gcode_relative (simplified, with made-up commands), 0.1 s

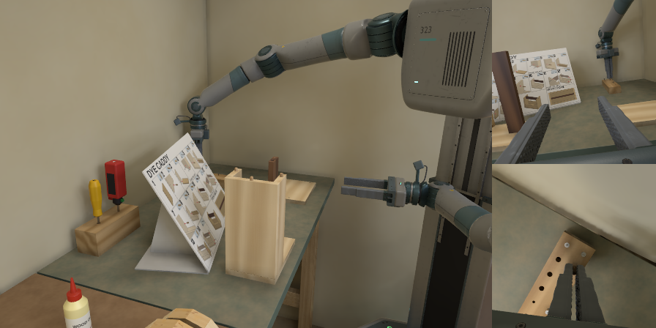R 492 -788 62, 0 0 -100, -47 -88 0, 6. L 235 -185 136, 67 -74 -1, -74 -67 0, 76. Base. Camera 1007 618 538, -44 -85 -30, -89 46 0

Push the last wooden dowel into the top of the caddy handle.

T1 G91 G1 X0.5 Y2.7 Z18.3 A-0.1 B0.1 C0.5 S0.0
